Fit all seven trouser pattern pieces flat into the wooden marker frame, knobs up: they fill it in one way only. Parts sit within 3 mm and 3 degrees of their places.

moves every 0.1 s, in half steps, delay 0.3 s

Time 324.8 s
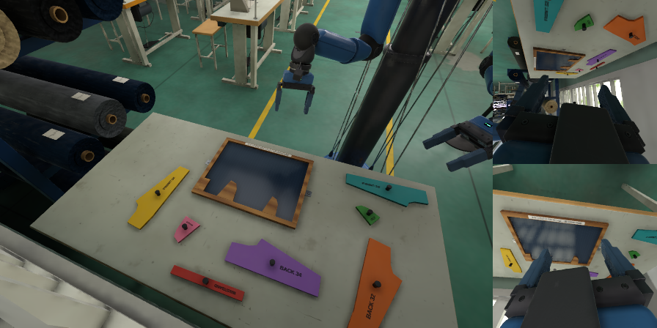C550 R538626415491596473599508492094e612591467 L625615350421561490495477403094e705591428

hold
B501499498
B505495492
B510489484
B515484476
B520479469
B524474462
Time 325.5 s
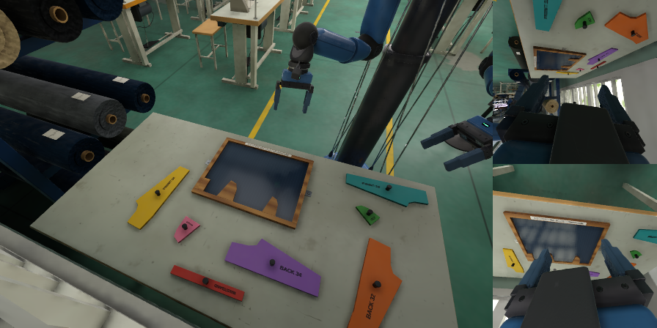C550 R535625417489596473599508490094e609591466 L621614350421561492492477403094e702591425

B528470456
B530467450
B533463445
B534461442
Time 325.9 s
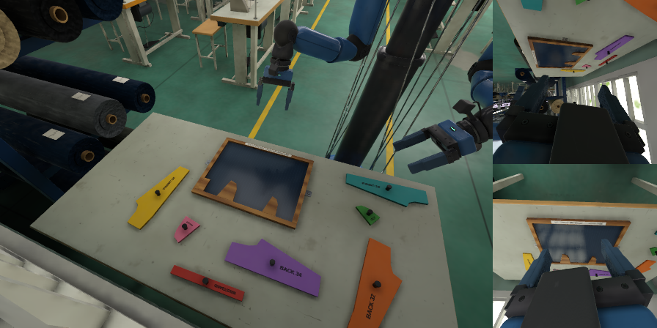C550 R515626425487596475597508479094e595591466 L593615349421561501481477404094e683591414

B536459440
B537458438
B537458438
B537458439
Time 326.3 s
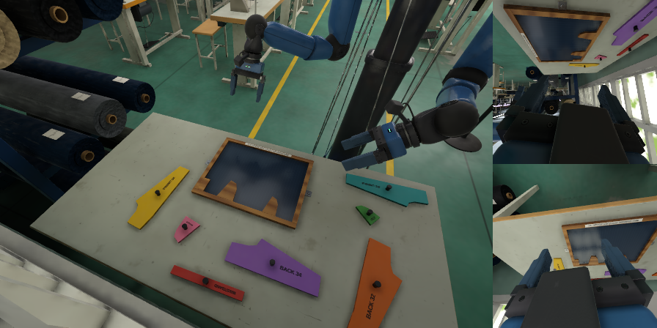C550 R490626442483596477592508462094e575591468 L553615353422561515465477409094e653591402

B536459441
B534462443
B531465447
B529468452
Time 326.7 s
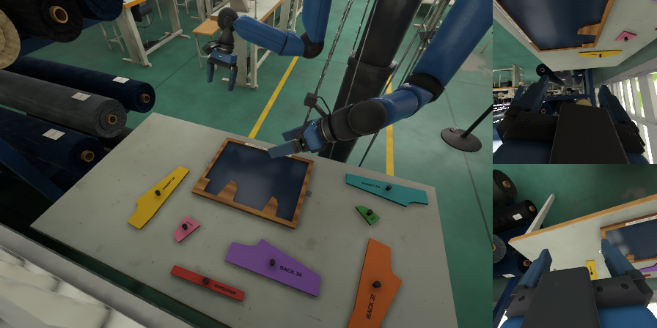C550 R465626465479596481583508445094e554591475 L510615366426561529448477417094e618591395

B526472458
B522476463
B518480470
B514486479
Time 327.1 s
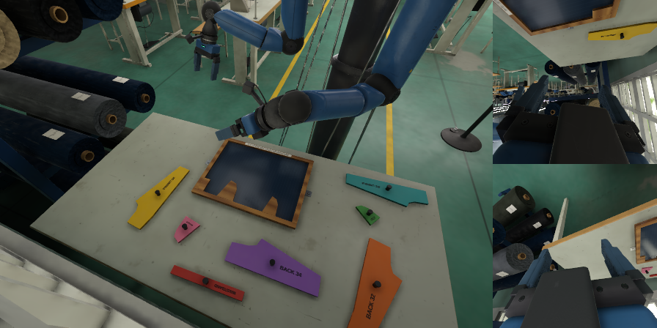C550 R449626487476596484574507433094e539591483 L479615382432561540437477426094e590591395

B509492487
B504496494
hold
hold
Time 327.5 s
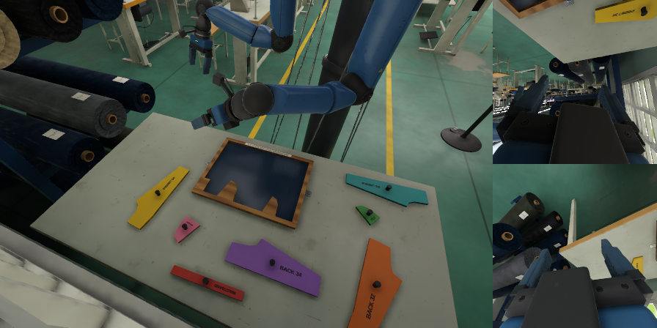C550 R442626497475596486569507428094e532591487 L465615391435561544431477431094e577591396

hold
hold
hold
hold
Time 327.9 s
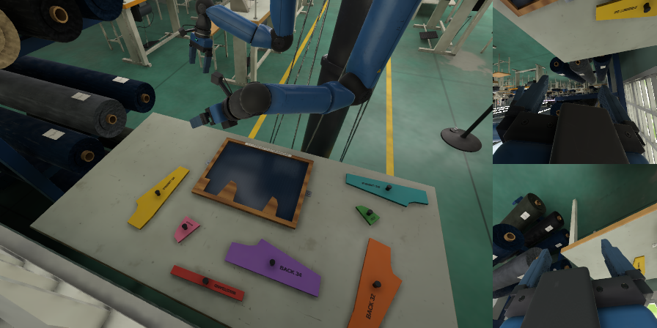C550 R443625497475596486569508428094e532591487 L466615391435561545431477431094e576591396

hold
hold
R494492497503498504500 L504502485496498501460
R481486493505496507500 L504506469492498501460
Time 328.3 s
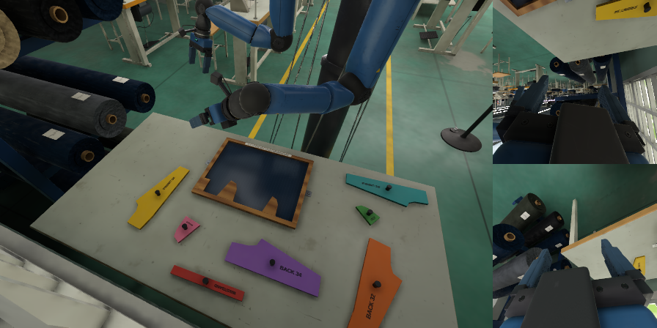C550 R442626498475596486569508428094e532591487 L465615391435561545431477431094e576591396

R466480489510492511500 L505510451486496500460
R453472482512490514500 L509514432480496499500
R440458472515488520500 L514518413473494498462
R435450465517486524500 L521522400469492498500
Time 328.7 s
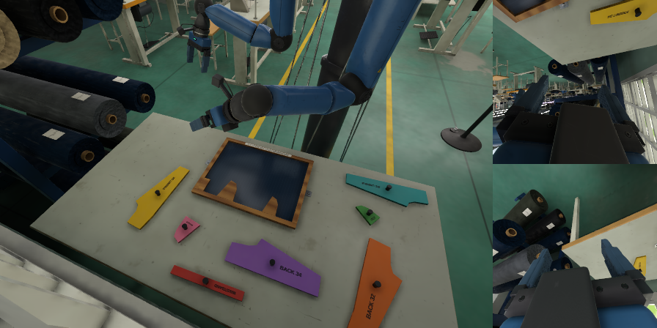C550 R439623496471595489571514431094e531591488 L466616385434563540433473431080e576591395

R442452462515486522500 L528520397469492496500
R453458464511488519500 L534518398471494494500
R464468475508490515500 L541516400471494492500
R477478483505494509500 L545516401470494490500
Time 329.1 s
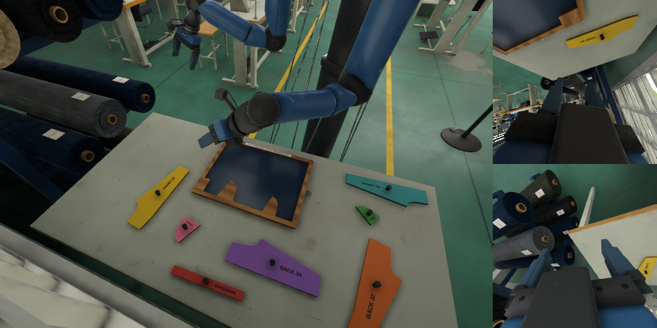C550 R425614489457590497574533441094e525591489 L470621364433571522435460435042e576591394

R489488491 L547514405472494488500
L552514408474494487500
L558514409474494485500
L564512410475496483500
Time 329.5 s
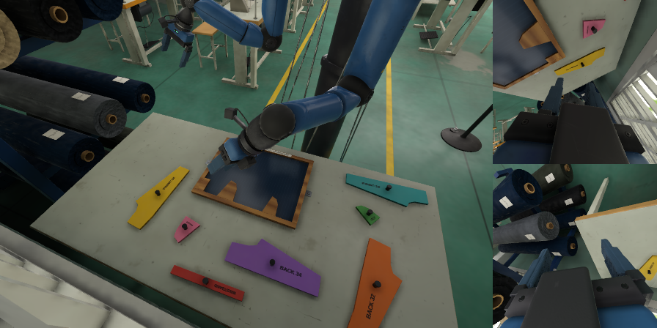C550 R420608485450587498574541446094e521591489 L480624342438579504434451442042e575591392

R502500500 L567510416477496483500
L572510419477496483500
L576510423477496481500
L581508426479494479500
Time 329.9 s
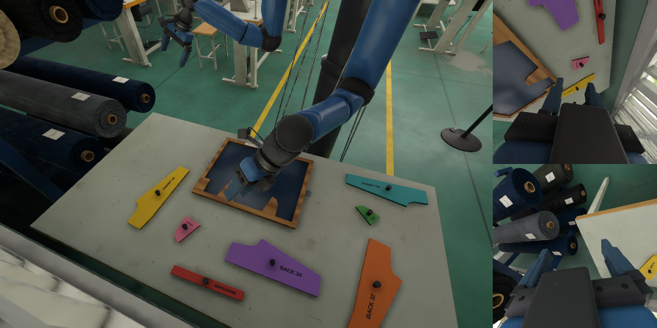C550 R420608485450587498574541446094e521591489 L494627323448584487431449449042e576591391

L583506430483496478500
L586506434485496478500
L590504437485496478500
L593502443485496476500
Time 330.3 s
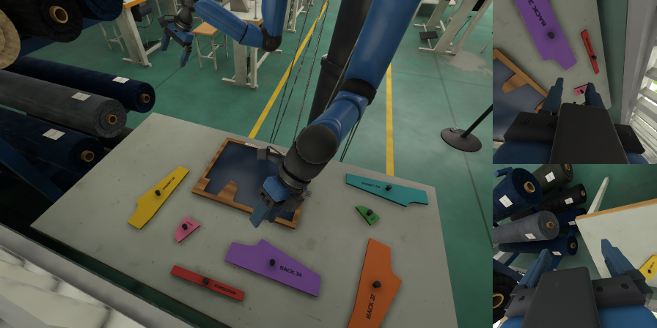C550 R420608485450587498574541446094e521591489 L511629306461588473425453455042e576591389

L596502448487496476500
L596500452491496475500
L599498458492496473500
L602498464492496473500
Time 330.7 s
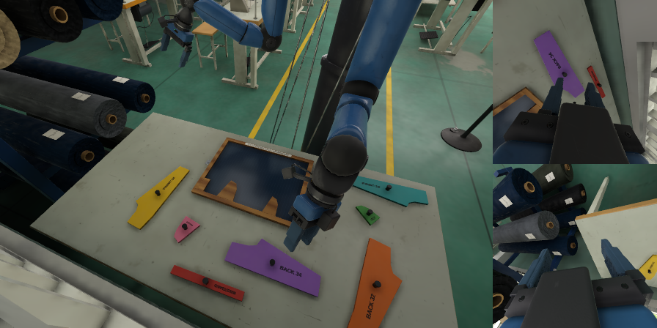C550 R420608485450587498574541446094e521591489 L535630292479590462418463457042e577591388

L605498467494496475500
L605496473496496474500
L606494479498496472500
L605494484498496472500
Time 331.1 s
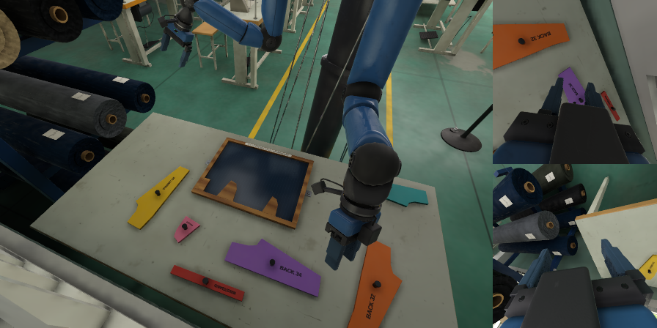C550 R420608485450587498574541446094e521591489 L554630285496591458413476457042e578591386

L593494489499496476500
L578494493501496480500
L556494496502496486500
L538496499501498490500
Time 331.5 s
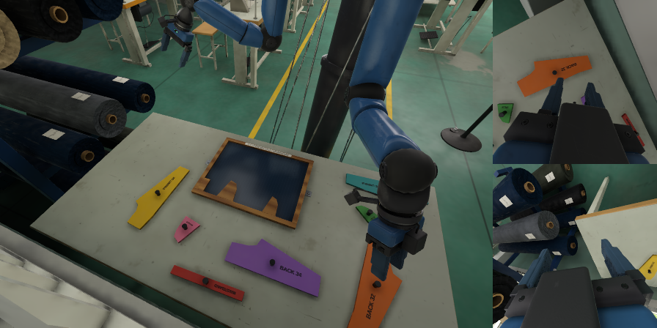C550 R420608485450587498574541446094e521591489 L577629282514589457411492455042e580590385

L520498499
hold
hold
hold
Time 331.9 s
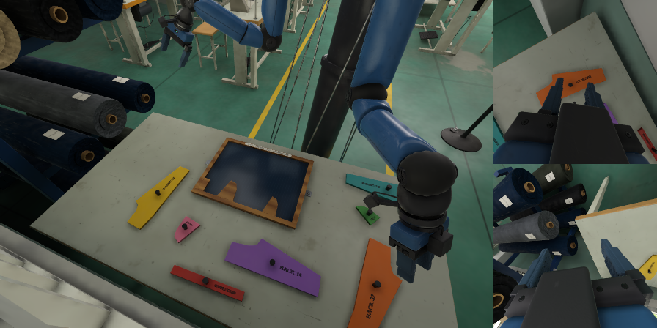C550 R420608485450587498574541446094e521591489 L586628281522588458412500453042e581590384

hold
R500500500
R500506500e502508500 L500506500e500508498
R500518500e502520500 L500520502e500520498
R500532500e502534500 L500532502e500534500
R500544500e504540499 L500542500e500540500
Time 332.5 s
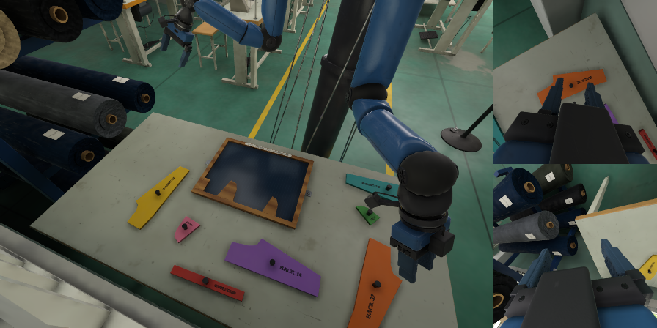C550 R420609485450587498574541446094e521592489 L586628281522588458412500453042e581591384

R500552500e506542501 L500552500e500540500
R500548500e504540499 L500548500e500540500
R500540500e502540500 L500540500e500540498
R500536500e502540500 L500536500e500540498
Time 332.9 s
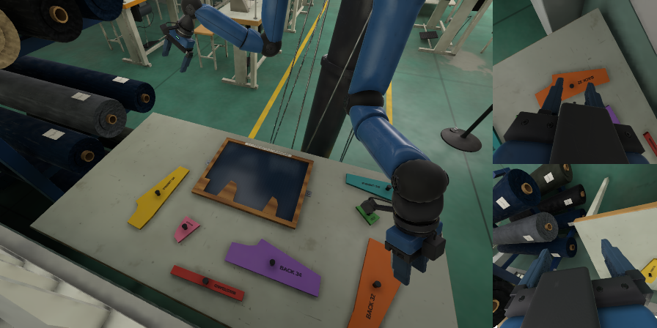C550 R420617485450587498574541446094e522600489 L586636281522588458412500453042e581599384

R500538500e502540500 L500538500e500540498
R500538500e502540500 L500538500e500540498
R500538500e500540500 L500538500e500540498
R500540500e502540500 L500540500e500540498
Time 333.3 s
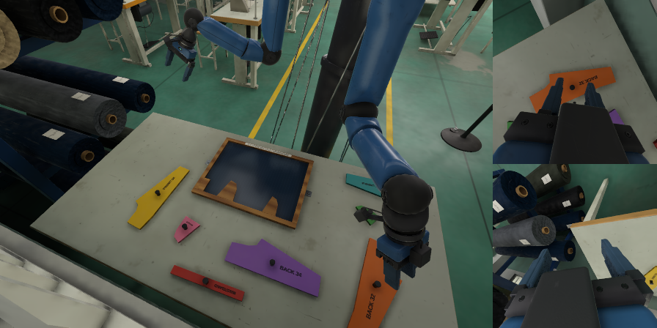C550 R420626485450587498574541446094e522609489 L586646281522588458412500453042e581608384

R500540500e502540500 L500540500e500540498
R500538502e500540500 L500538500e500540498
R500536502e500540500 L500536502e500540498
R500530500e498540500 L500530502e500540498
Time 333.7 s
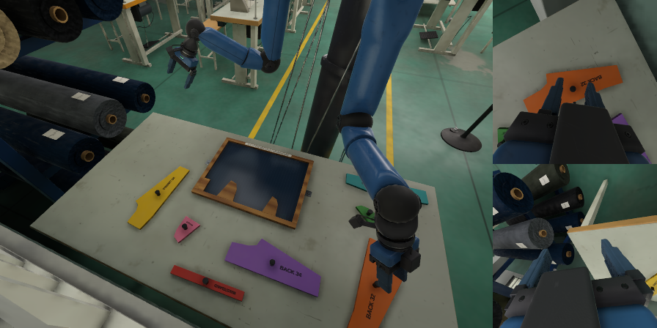C550 R420637484450587498574541446094e522618489 L586656281522588458412500453042e581617384

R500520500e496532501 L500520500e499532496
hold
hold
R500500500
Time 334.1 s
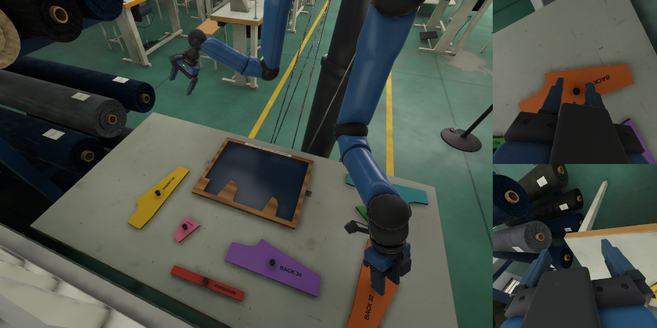C550 R420643485450587498574541446094e521626489 L586662281522588458412500453042e581625384

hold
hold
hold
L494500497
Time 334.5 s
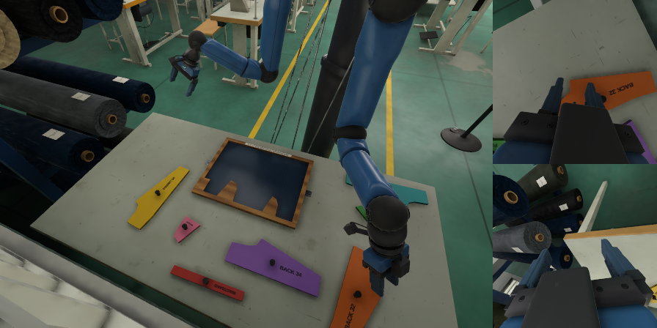C550 R420643485450587498574541446094e521626489 L586662281522588458412500453042e581625384

L485500494
L470500490
L457500484
L444500477
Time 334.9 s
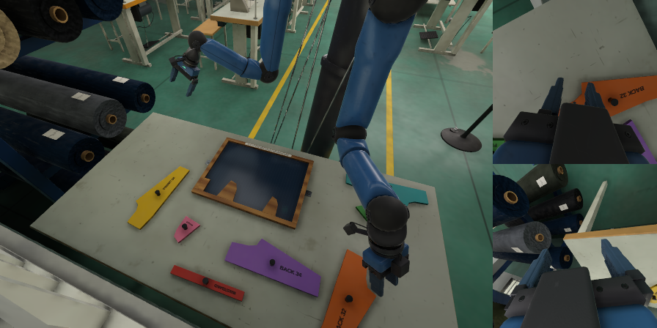C550 R420643485450587498574541446094e521626489 L584663280522588458412500453042e580625383

L438500474500500498500
L442500478
L451500483498500500500
L466500487
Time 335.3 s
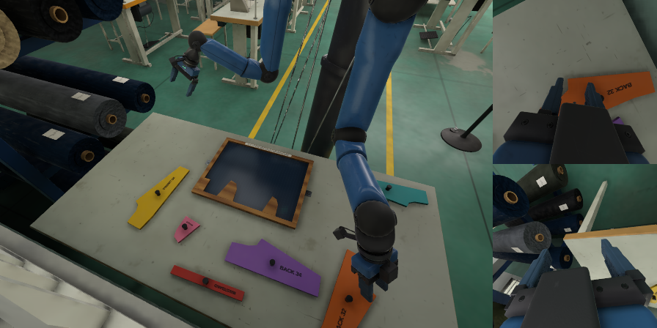C550 R420643485450587498574541446094e521626489 L573663276523588458412500453042e577624377

L479500493
L492498497500500500500
hold
L500500500
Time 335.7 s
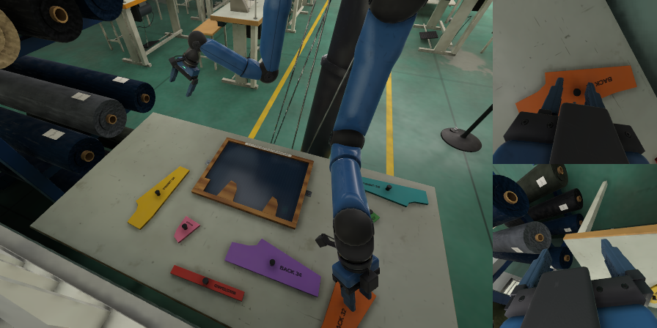C550 R420643485450587498574541446094e521626489 L565663273523588457412500453042e574622373

hold
L500502500
L500512500
L498524500
L498526502
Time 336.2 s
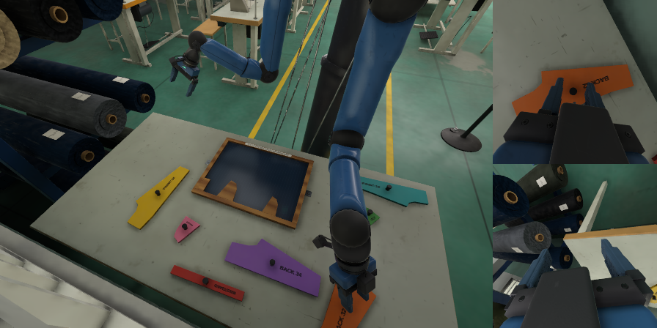C550 R420643485450587498574541446094e521626489 L565663273523588457412500453042e574622373

L500520502
L500510500
hold
hold
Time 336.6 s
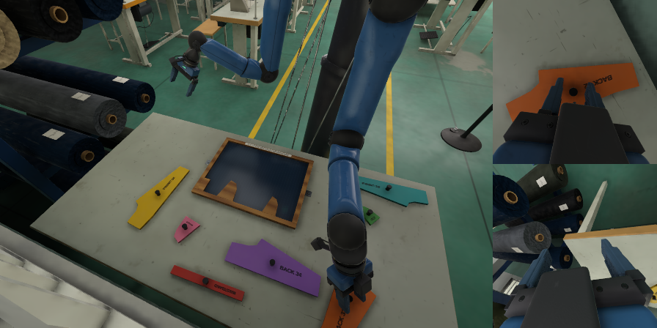C550 R420643485450587498574541446094e521626489 L564668273523588458412500453042e574623374

hold
L500500500500500500460
L500500500500500500460
L502500500500500500460
L502500500500500500461
hold
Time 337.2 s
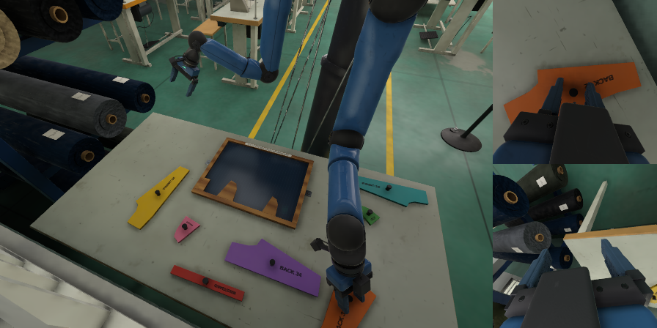C550 R420643485450587498574541446094e521626489 L564668273523588458412500453042e574623374

hold
L500492500
L500478500
L496464503500502500500
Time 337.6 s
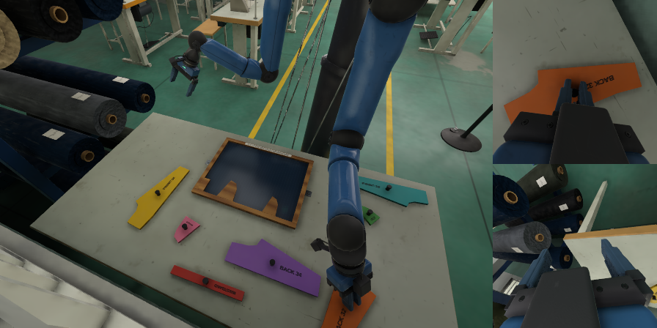C550 R420643485450587498574541446094e521626489 L564668273523588457412500453015e574623374

L493454505500506500500
L485452508500512500500
L476458513500520500500
L468472519500526500500
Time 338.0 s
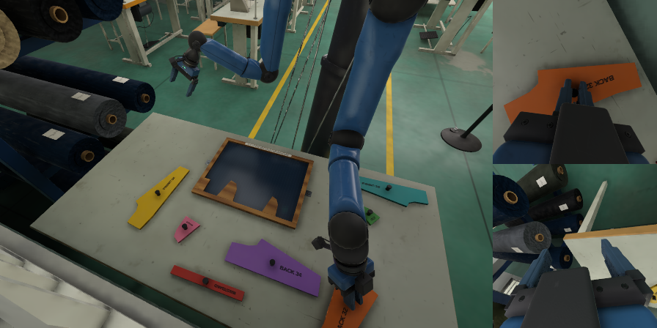C550 R420643485450587498574541446094e521626489 L564663273522588457411500454015e574622374

L461488524500532500500
L457498528500536500500
L455500528500536500500
L456500530500536500500
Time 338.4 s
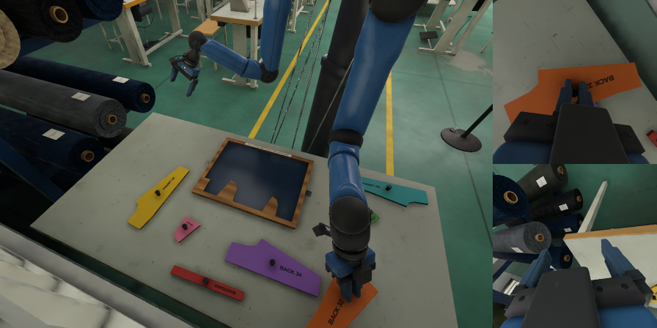C550 R420643485450587498574541446094e521626489 L558655276515588454405500470015e575623377

L456498532500536500500
L458500534502536500500
L458500534500536500500
L459500536500536500500
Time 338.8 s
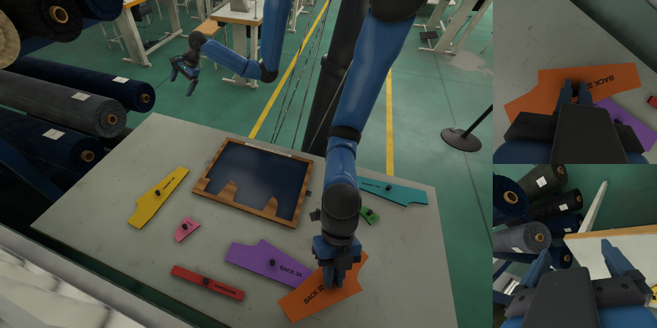C550 R420643485450587498574541446094e521626489 L548655283502588452400501497015e576625384

L459498538500536500500
L459498540500538500500
L459500540500538500500
L459500542500536500500
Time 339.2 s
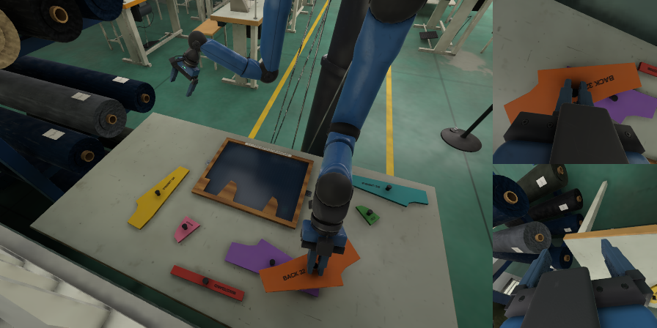C550 R420643485450587498574541446094e521626489 L539655291489588453403501525015e578626389

L462498544500536500500
L464498545500536498500
L464500545502536498500
L464500545500536500500
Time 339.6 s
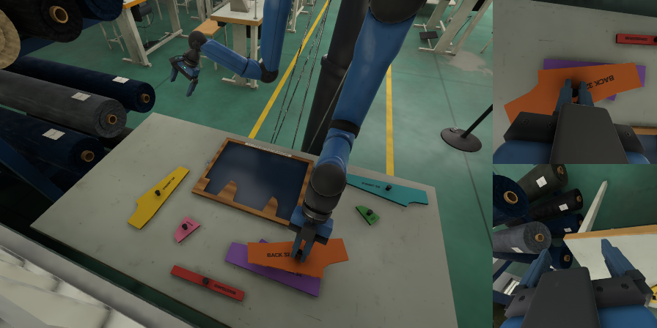C550 R420643485450587498574541446094e521626489 L530655300477588458414502551015e579626393

L466500547500536500500
L466500549500536500500
L468498549500536500500
L471498550500536500500
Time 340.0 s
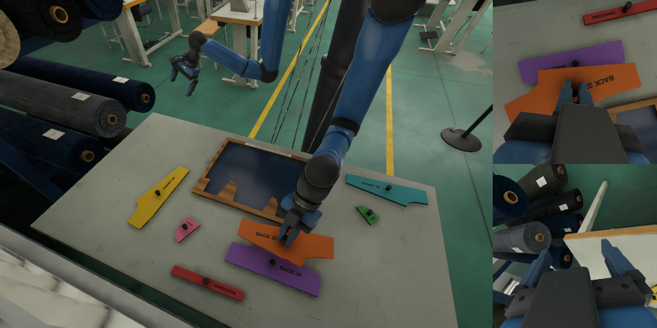C550 R420643485450587498574541446094e521626489 L522655310467588466432503573015e581626396

L471500552500536500500
L473500552500536500500
L475498552500536500500
L475498552500538500500
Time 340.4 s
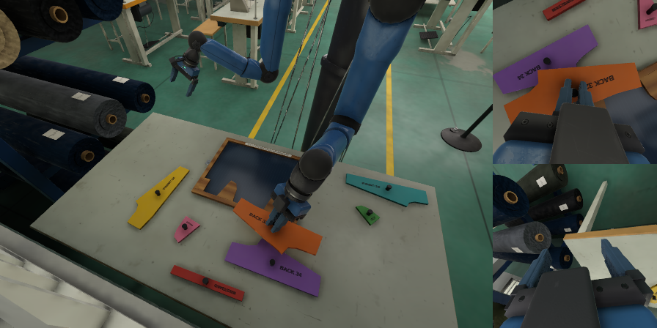C550 R420643485450587498574541446094e521626489 L514655322458588477457503590015e582626399

L477500554502536500500
L479500553502536500500
L481498553500536500500
L483498553500536500500
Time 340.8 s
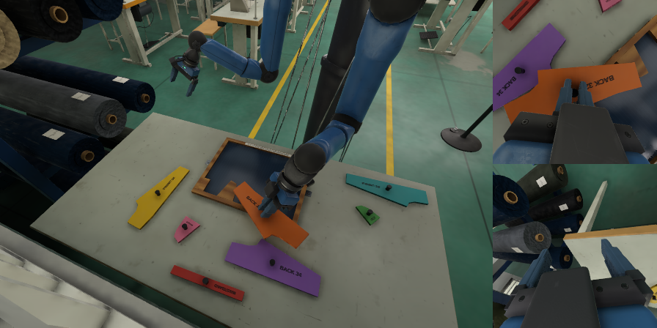C550 R420643485450587498574541446094e521626489 L509655332454588488481504598015e583626400

L483500553500536500500
L485500555500536500500
L487498554500536500500
L489498552500538500500
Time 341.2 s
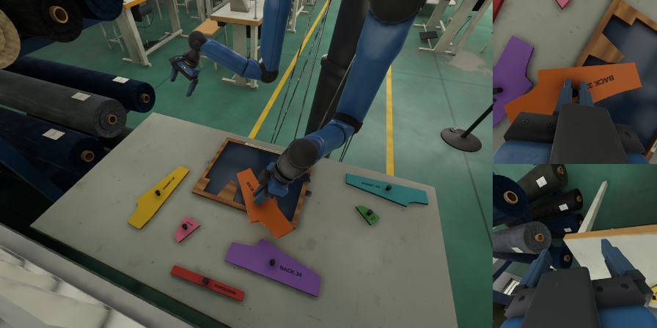C550 R420643485450587498574541446094e521626489 L505655344453588501509503600015e584626400

L489498552498538500500
L491498552500536500500
L493498551500536500500
L495500549500536500500
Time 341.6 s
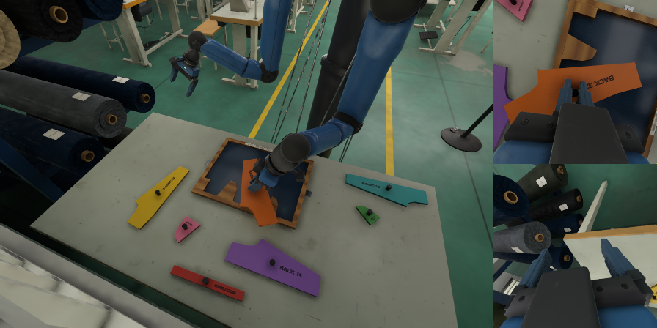C550 R420643485450587498574541446094e521626489 L502655356455589514536504593015e584626400

L495500551500536500500
L496502547500534500500
L499508538500528500500
L500516528500522500500
